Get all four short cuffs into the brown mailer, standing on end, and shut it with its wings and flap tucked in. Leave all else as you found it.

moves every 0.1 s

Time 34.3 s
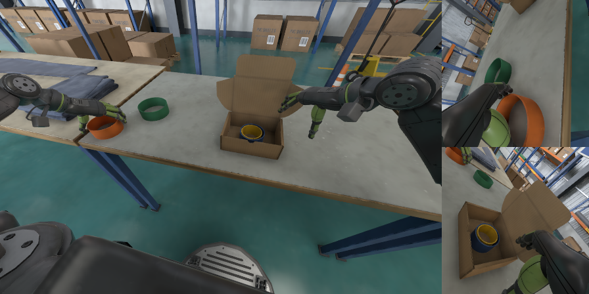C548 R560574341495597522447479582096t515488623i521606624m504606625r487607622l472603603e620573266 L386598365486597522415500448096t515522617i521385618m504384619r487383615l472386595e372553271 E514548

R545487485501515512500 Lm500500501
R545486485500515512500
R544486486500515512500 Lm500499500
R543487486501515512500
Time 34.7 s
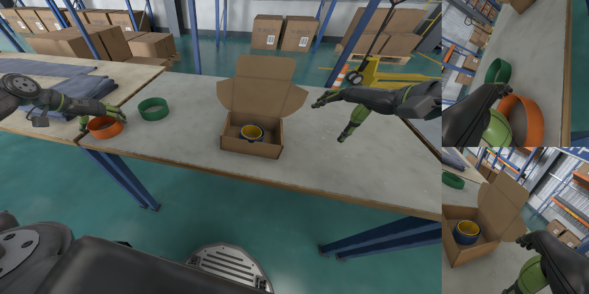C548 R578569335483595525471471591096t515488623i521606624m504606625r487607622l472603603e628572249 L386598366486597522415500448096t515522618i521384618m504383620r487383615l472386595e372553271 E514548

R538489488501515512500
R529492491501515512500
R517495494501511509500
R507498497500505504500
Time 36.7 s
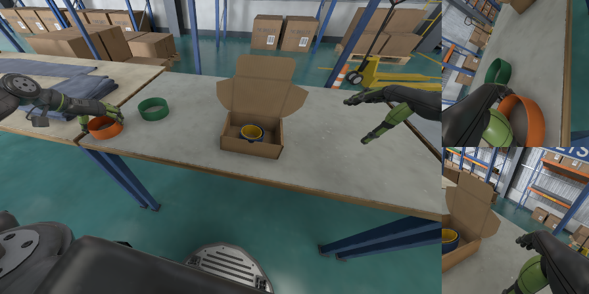C548 R590565331473591532497466594096t515488623i521606624m504606625r487607622l472603603e632570235 L386598366486597522415500448096t513515621i522399623m504395621r486397620l472386595e372553271 E514548

L501497500t498496501r501505501
L502485500i500505501
L506472500
L519464498500502500500
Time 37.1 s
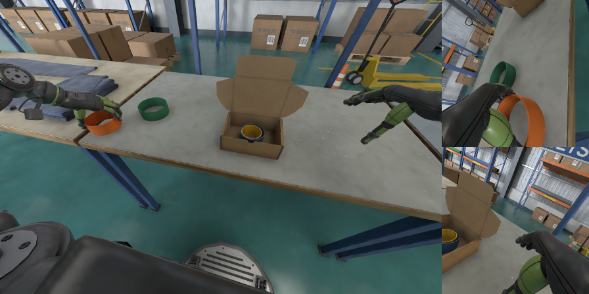C548 R590565331473591532497466594096t515488623i521606624m504606625r487607622l472603603e632570235 L388590365486597522415500448096t513515621i522399623m504395622r487397620l472386595e372553272 E514548

L533462496500503500500
L543465495500504500500
L548471495500504500500
L551479495500504500500
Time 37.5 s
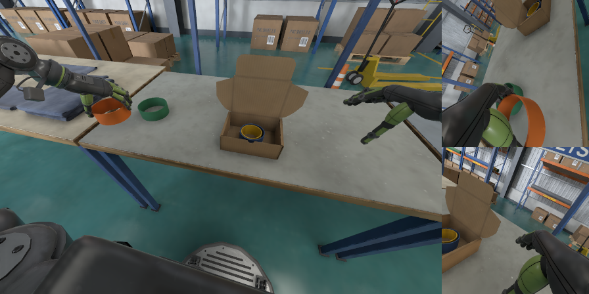C548 R590565331473591532497466594096t515488623i521606624m504606625r487607622l472603603e632570235 L406577363487597523412500453096t513515621i522399623m504395622r487397620l472386595e373554275 E514548

L553485495500504500500
L555491495500505499500
L556496495500505499500
L555498495500504500500
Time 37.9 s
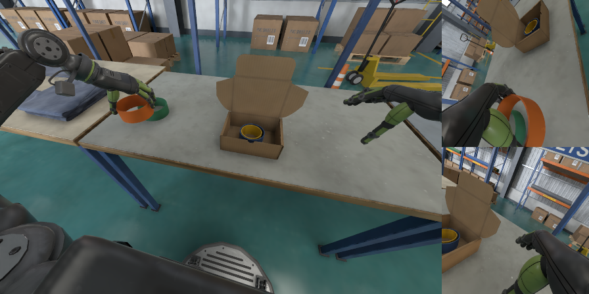C548 R590565331473591532497466594096t515488623i521606624m504606625r487607622l472603603e632570235 L430574362489597523409500459096t513515621i522399623m504395622r487397620l472386595e376556284 E514548

L555499495500504500500
L555499495500504499500e515503527
L555499494500505499500
L555499494501505500500
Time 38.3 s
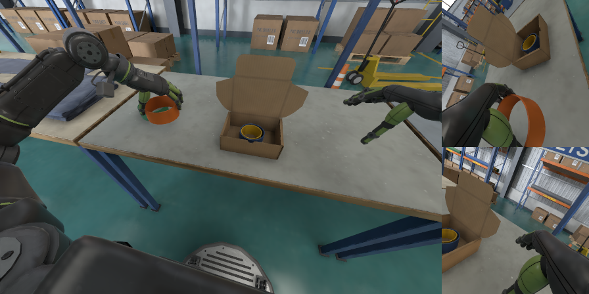C548 R590565331473591532497466594096t515488623i521606624m504606625r487607622l472603603e632570235 L454574360491597524407500464096t513515621i522399623m504395622r487397620l472386595e383558296 E514548

L555500493500504500500
L554499493500504500500
L554498492501504500500
L554499490500504499500
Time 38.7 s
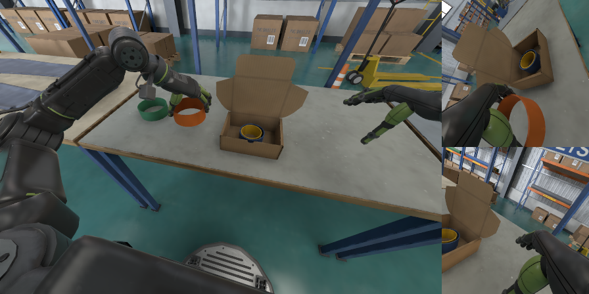C548 R590565331473591532497466594096t515488623i521606624m504606625r487607622l472603603e632570235 L477574357492597525405499470096t513515621i522399623m504395622r487397620l472386595e395560310 E514548

L553499489500504499500e535498527
L553499490500505500500e538496526
L553499490501505500500e540497524
L554499490501504499500e541496521
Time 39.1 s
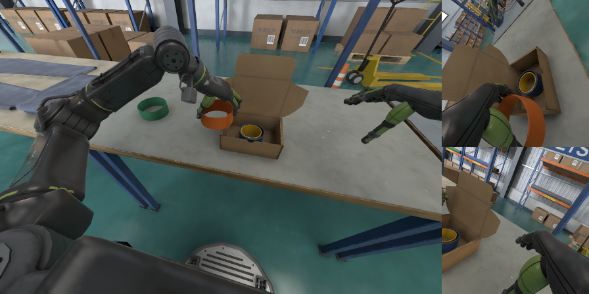C548 R590565331473591532497466594096t515488623i521606624m504606625r487607622l472603603e632570235 L501574353493597525403499476096t513515621i522399623m504395622r487397620l472386595e411559321 E514548

L554499491500504499500
L553500492500504499500
L550501494500504500500
L541499496501504500500
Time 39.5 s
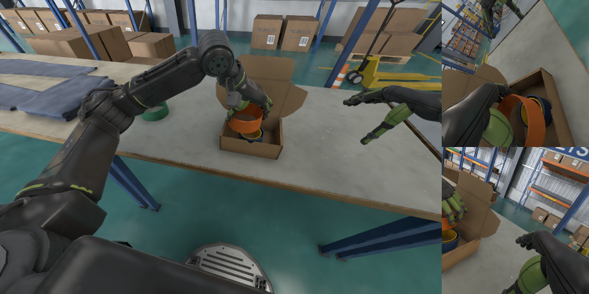C548 R590565331473591532497466594096t515488623i521606624m504606625r487607622l472603603e631570235 L523575350495597525402499482096t513515621i522399623m504395622r487397620l472386595e431558328 E514548

L529499498501504499500
L513499499
L502499499
hold
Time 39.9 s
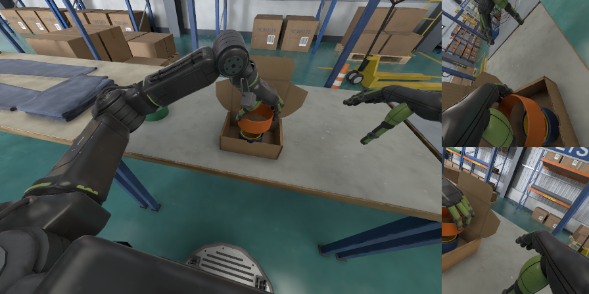C548 R590565331473591532497466594096t515488623i521606624m504606625r487607622l472603603e631570235 L529575350496597526401500485096t513515621i522399623m504395622r487397620l472386595e438557329 E514548

hold
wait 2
L498499500
L497499500
hold
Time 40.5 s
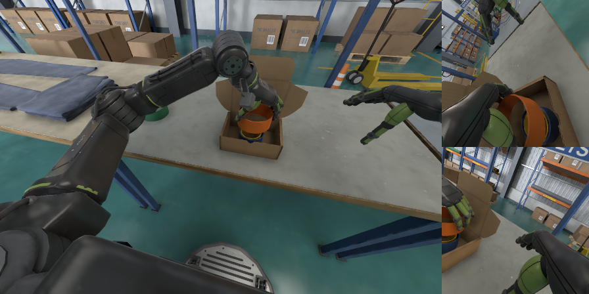C548 R590565331473591532497466594096t515488623i521606624m504606625r487607622l472603603e631570235 L528575350496597526401500485096t513515621i522399623m504395622r487397620l472386595e437558329 E514548

hold
L499499499
hold
L499506500
L500517501
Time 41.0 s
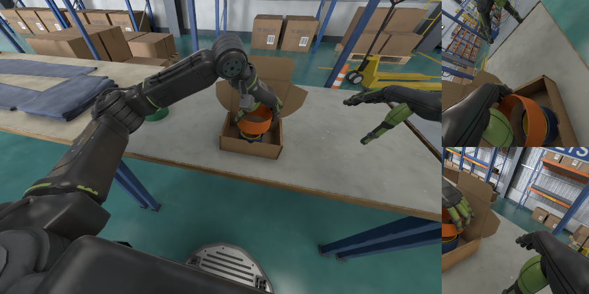C548 R590565331473591532497466594096t515488623i521606624m504606625r487607622l472603603e631570235 L528577350496597526401500485096t513515621i522399623m504395622r487397620l472386595e437558329 E514548

L500528501
L500534500
L499532499
L499526499
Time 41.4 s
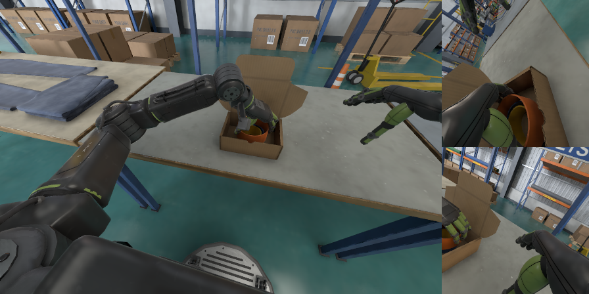C548 R590565331473591532497466594096t515488623i521606624m504606625r487607622l472603603e631570235 L529591350496597526401500485096t513515621i522399623m504395622r487397620l472386595e436566328 E514548

L499519499
L499515499
L498509499
hold
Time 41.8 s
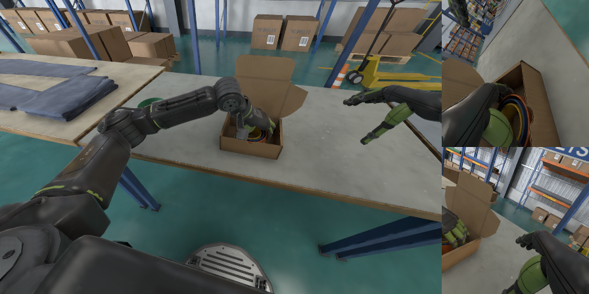C548 R590565331473591532497466594096t515488623i521606624m504606625r487607622l472603603e631570235 L529597350496597526401500485096t513515621i522399623m504395622r487397620l472386595e434570327 E514548

L499499500
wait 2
Lt499498500i500502500m500501500r500502500
L499498499t501500500i500500501m500501500r500500501
L499497499t500502499i500498500m500498499r500498500l500498498
L499495500t500504498i500496500m500495498r500497500l500496496
L499485500t499507496i500488497m500490494r500485494l498491491
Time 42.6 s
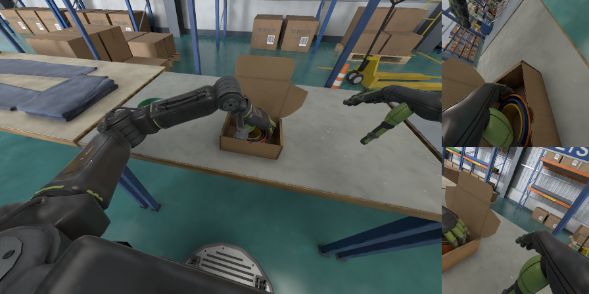C548 R590565331473591532497466594096t515488623i521606624m504606625r487607622l472603603e631570235 L529596351496597526401500485096t513518620i522397624m504393621r487395620l472384593e435570327 E514548

L499474499t501515492i499472483m500481489r501474484l498490490e502484503
L496461499t504515489i499475483m500483490e504475504
L490455500t503511491i499487489m500487493r501488491
L473465500498498500500t502504494i500497496
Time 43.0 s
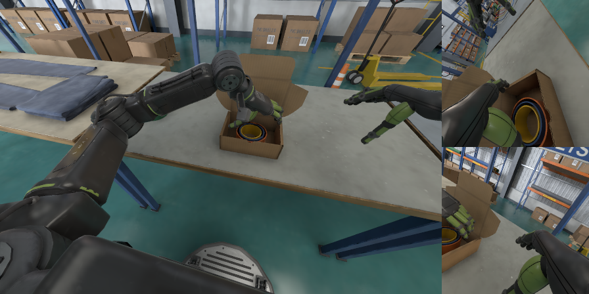C548 R590565331473591532497466594096t515488623i521606624m504606625r487607622l472603603e631570235 L527581351496596526401500485096t516535609i521370608m504373610r487370605l470376585e435560329 E514548

L456480500497495499500t501501498i500501500l500499499
L447492502497493499500
L446497505497493499500t498500499
L446499507497493499500t498500499r500501500
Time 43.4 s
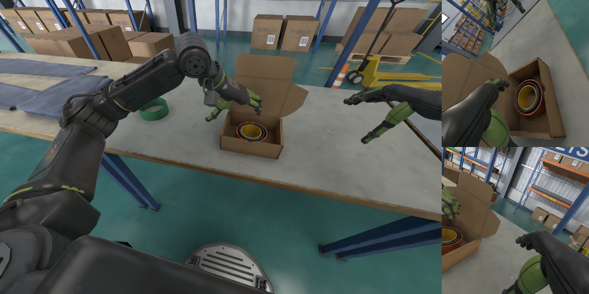C548 R590565331473591532497466594096t515488623i521606624m504606625r487607622l472603603e632570235 L507576351496598522403501476096t516535607i521371608m504371609r488370605l470375584e418560324 E514548

L447499508497493499500
L447499509497493499500e460499477
L447499510497493499500
L447500512497493499500
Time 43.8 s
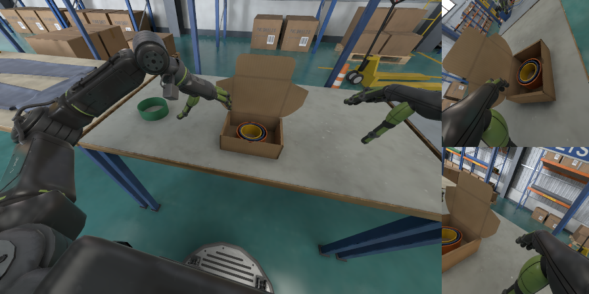C548 R590565331473591532497466594096t515488623i521606624m504606625r487607622l472603603e632570235 L484576355496598517406502466096t515535607i521371608m504371609r488371605l469375584e401561314 E514548

L448501515497493499500
L450502520497493499500
L453503525497493499500
L456505530497493499500
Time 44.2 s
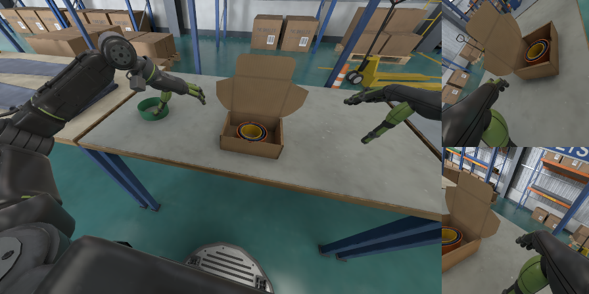C548 R590564331473591532497466594096t515488623i521606624m504606625r487607622l472603603e632570235 L463577364496599512410502457096t515535607i521371608m504371609r488371605l469375584e391561305 E514548

L459507533497493499500
L460507535497492499500e500499500
L461507535497493499500e503498503
L461507535498493499500e506497507
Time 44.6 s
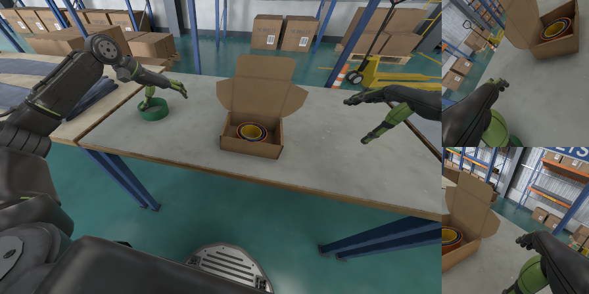C548 R590565331473591532497466594096t515488623i521606624m504606625r487607622l472603603e632570235 L445581378498600507415502447096t515535607i521371608m504371609r488371605l469375584e391562305 E514548

L461508535498493500500
L461507535498493500500
L463506534498493499500
L470504528498493499500
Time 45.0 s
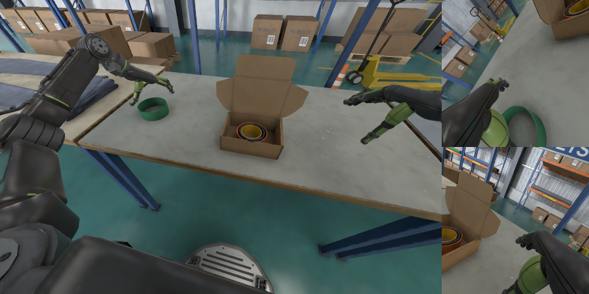C548 R590565331473591532497466594096t515488623i521606624m504606625r487607622l472603603e632570235 L429584393499600502421501439096t515535607i521371608m504371609r488371605l469375584e397561310 E514548

L479503519498493499500
L489500509
hold
hold
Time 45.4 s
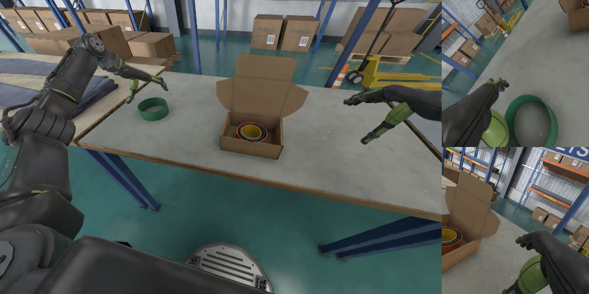C548 R590565331473591532497466594096t515488623i521606624m504606625r487607622l472603603e632570235 L423586398500600500425500434096t515535607i521371608m504371609r488371605l469375584e400559314 E514548

hold
hold
hold
L501499499
L502499499
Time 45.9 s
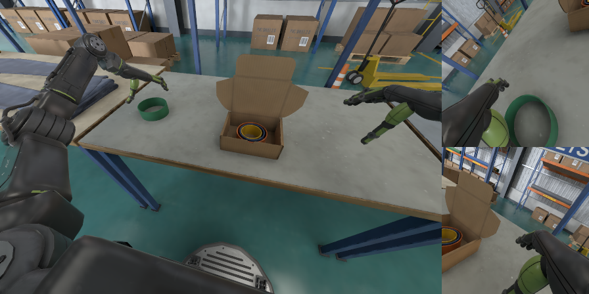C548 R590565331473591532497466594096t515488623i521606624m504606625r487607622l472603603e632570235 L423586398500600500425500434096t515535607i521371608m504371609r488371605l469375584e400559314 E514548

hold
hold
hold
L496509504t500496504i500506505m500504504r500504504l501504505
L493520509
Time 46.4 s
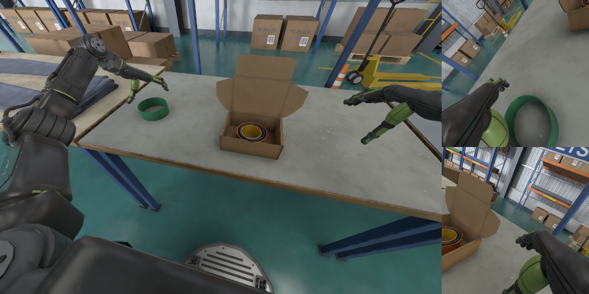C548 R590565331473591532497466594096t515488623i521606624m504606625r487607622l472603603e632570235 L423587399500600500425500434096t515535607i521372609m504372610r488371606l470376585e401560314 E514548

L495525507t500497504m500504504r500504504l501504504
L498523502t500498503
L499513499t501500500i500502501m500501500
Li500501500m500501500
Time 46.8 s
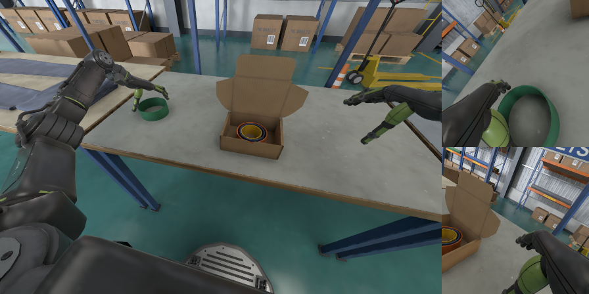C548 R590565331473591532497466594096t515488623i521606624m504606625r487607622l472603603e632570235 L421597401500600500425500434096t515531612i521377613m504376614r488375610l471380589e402563315 E514548

Lt500500499i500501500
Lt500496502i500502501m500502501
L501498499t500494503l501501501
L501491499t500498502i499500500m501500500r500499499l500500501
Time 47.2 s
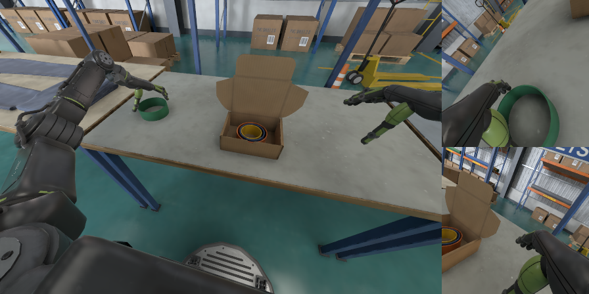C548 R590565331473591532497466594096t515488623i521606624m504606625r487607622l472603603e632570235 L421596401500600500425500434096t515529612i521379614m504377614r488375610l471380589e402563315 E514548

L500482499t500504497i500495496m500496497r500497497l500498498
L501473499t500508494i500492494m500493495r500495496l499495495
L502471498l499496495
L504479494t500504497r500498498
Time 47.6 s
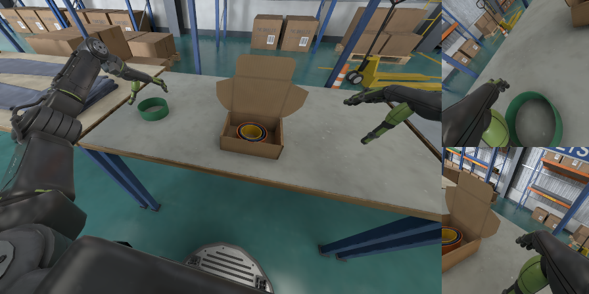C548 R590565331473591532497466594096t515488623i521606624m504606625r487607622l472603603e632570235 L422587401500600500425500434096t515534608i521372609m504371610r488371606l470377585e403559316 E514548

L506491491
L505498493
L502499497
hold
